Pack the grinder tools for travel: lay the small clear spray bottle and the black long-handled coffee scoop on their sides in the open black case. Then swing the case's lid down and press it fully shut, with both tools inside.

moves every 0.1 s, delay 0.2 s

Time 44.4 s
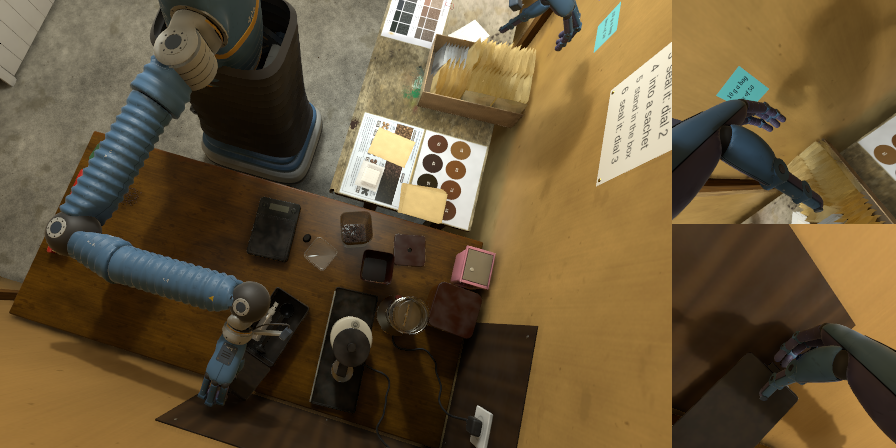C577 R440749211479586453464448422044t515512644i523571642m506571642r489572638e345735299 L620706413500600500404500528116t515527639i523389642m506389642r489388637e568722519

R512499520501498499500
R517492527502496499500
R520490533502494499500
R524493536502492500500e504502497
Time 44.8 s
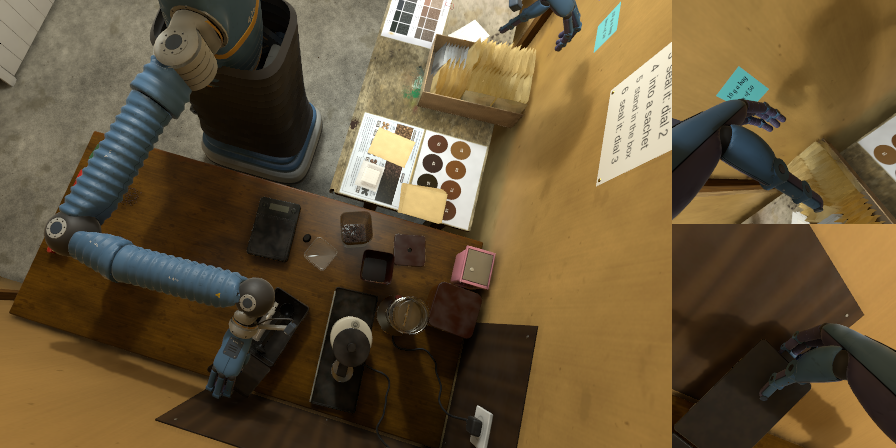C577 R443755215480586454465449421044t515512644i523571642m506571642r489572638e344735299 L620706413500600500404500528116t515527639i523389642m506389642r489388637e568722519

R525500539502490500500e505504497
R526505540501490500500
R525511540499490500500
R524517539496490500500
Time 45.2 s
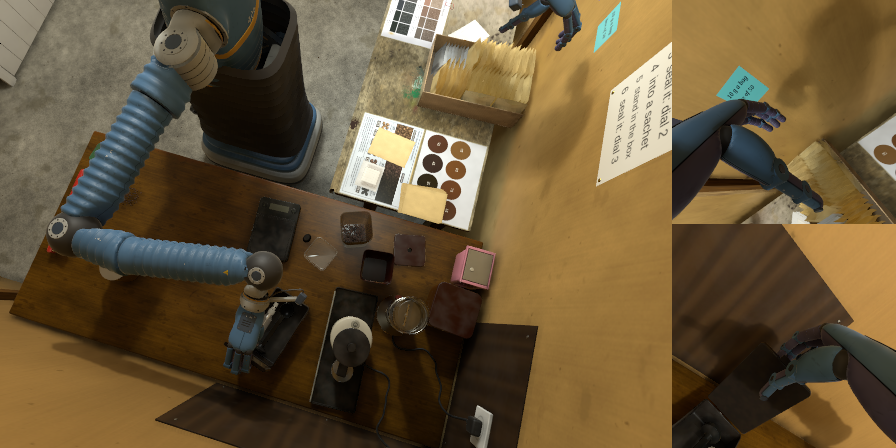C577 R453753229485588454473452417044t515512644i523571642m506571642r489572638e345735299 L620706413500600500404500528116t515527639i523389642m506389642r489388637e568722519

R522524536493490501500
R520529534491490501500
R518535531491491501500
R515538528491491501500e509500495
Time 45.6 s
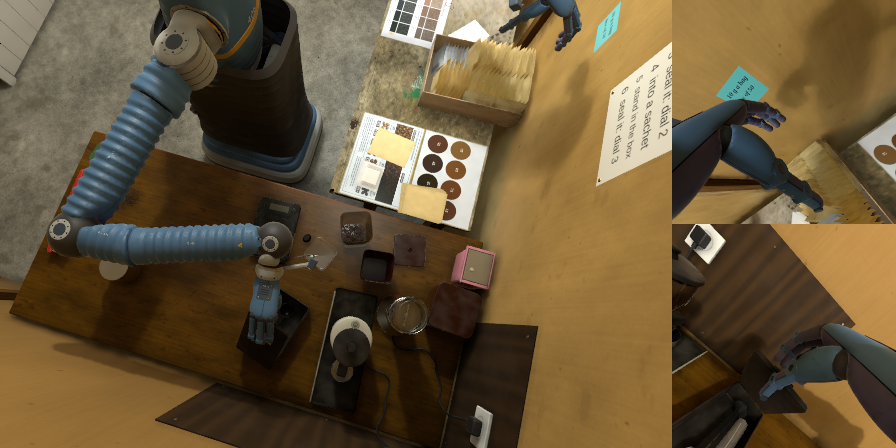C577 R463761245492585447486447417044t515512644i523571642m506571642r489572638e346734298 L620706413500600500404500528116t515527639i523389642m506389642r489388637e568722519

R512539524490490501500
R509538519491491500500
R506534515493493500500
R505528511494495499500
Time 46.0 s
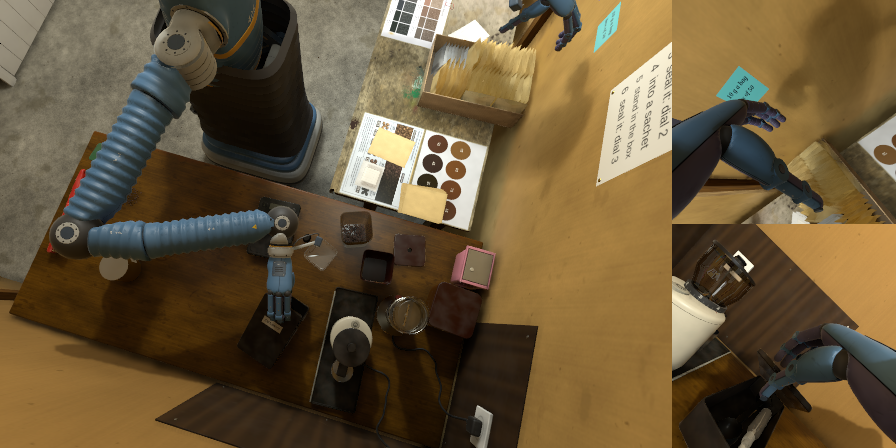C577 R470776256499576435498435424044t515512644i523571642m506571642r489572638e349733297 L620706413500600500404500528116t515527639i523389642m506389642r489388637e568722519

R503521508495497499500
R501515506497499500500
R501510504498500500500
R500507503498500500500
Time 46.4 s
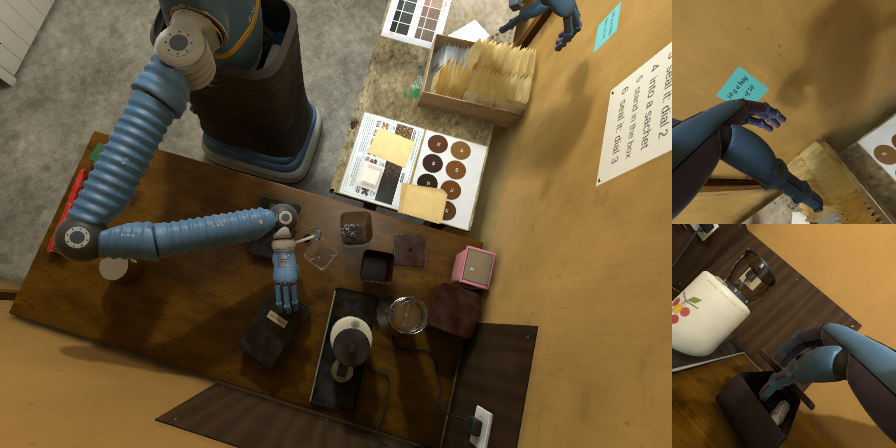C577 R473789260504569428503428431044t515512644i523571642m506571642r489572638e353732296 L620706413500600500404500528116t515527639i523389642m506389642r489388637e568722519

R500505502
R500503502499500500500
R500502502
R499503501499500500500
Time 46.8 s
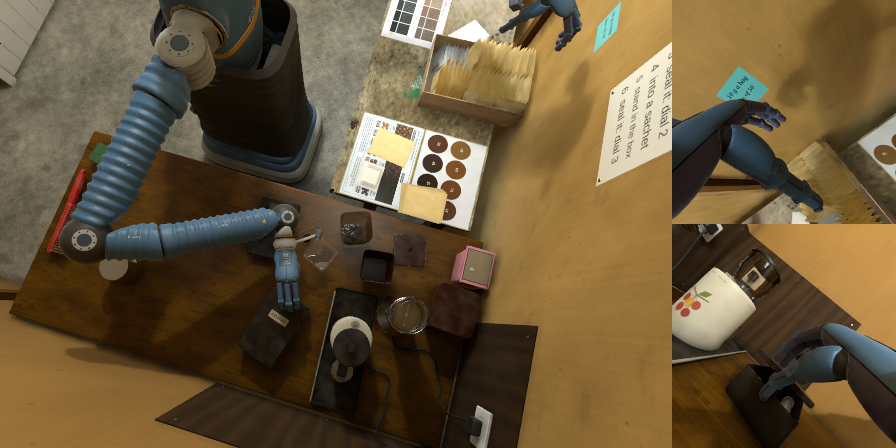C577 R473794261504567426504426433044t515512644i523571642m506571642r489572638e355733294 L620706413500600500404500528116t515527639i523389642m506389642r489388637e568722519

R499503501499500500500
R499503501499500500500
R499502501499500500500
R499502501
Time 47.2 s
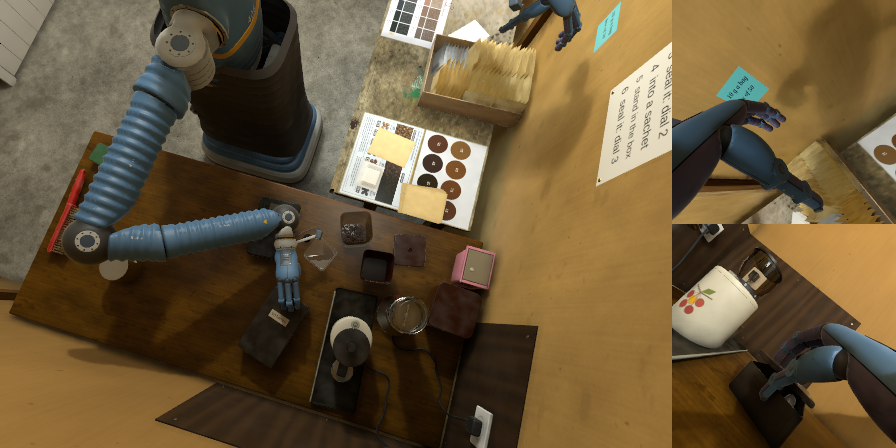C577 R473796261504566425504425434044t515512644i523571642m506571642r489572638e357733294 L620706413500600500404500528116t515527639i523389642m506389642r489388637e568722519

hold
Rt499500499
hold
hold
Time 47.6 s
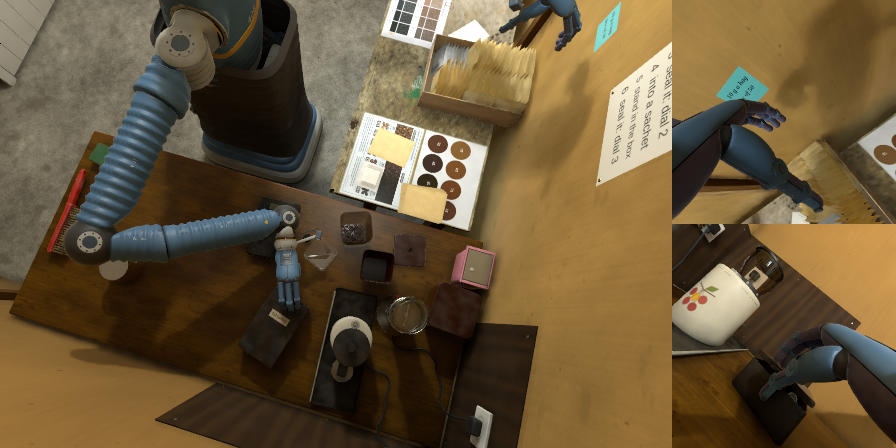C577 R473797261504566425504425434044t515512644i523571642m506571642r489572638e358733294 L620706413500600500404500528116t515527639i523389642m506389642r489388637e568722519

R500498501
R500499501
R499501501t499498499
R499503501t500497499
R499504501
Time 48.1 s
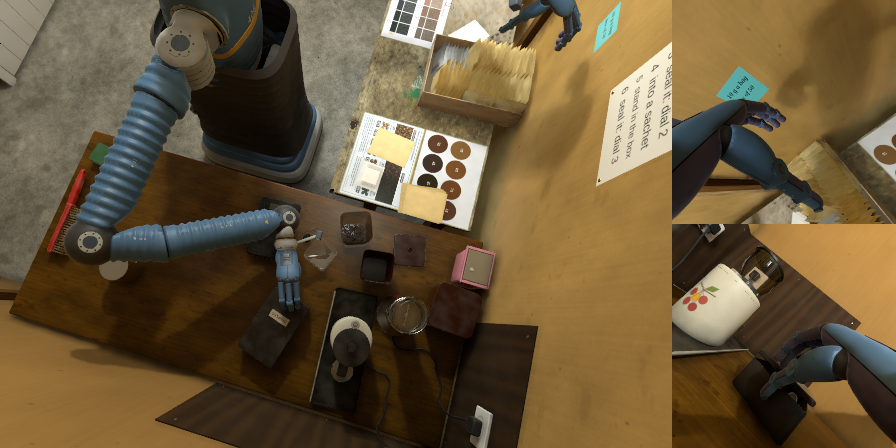C577 R474797261504566425504425434043t515513644i523571642m506571642r489572638e358733293 L620706413500600500404500528116t515527639i523389642m506389642r489388637e568722519

R500503501
R500503501
R500503501t499497499
R499504501t499498499
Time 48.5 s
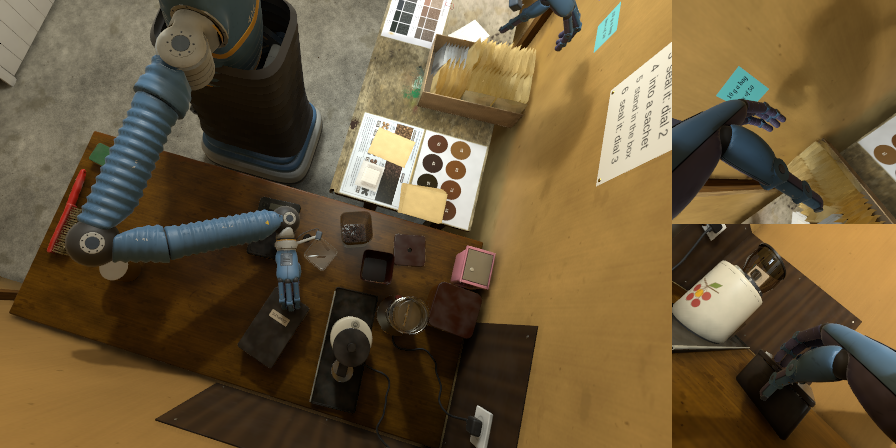C577 R473800261504566425504425434044t515512644i523571642m506571642r489572638e359733293 L620706413500600500404500528116t515527639i523389642m506389642r489388637e568722519

R499506500t500499500
R499507500i500498500m499496500
R499497500501500500500
Ri500495500m499493501
